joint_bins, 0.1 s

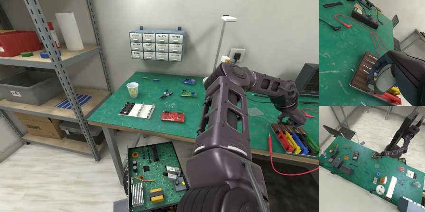R joints 121 64 86 69 -134 -40 49, -77 -717 41, 6 -13 -99, -96 -28 -2, 0, tips 15 33 90, 16 43 91, 6 37 54, -8 35 48, -18 34 44. Torso joints 456. Base. Head -54 36. Camera 80 -60 449, 49 -66 -57, -81 -59 -1

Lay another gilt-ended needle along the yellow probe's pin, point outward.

128 128 128 128 128 128 128 0 128 128 128 128 128 128 128 128 128 128 128 128 128 128 128 128 128 128 128 128 128
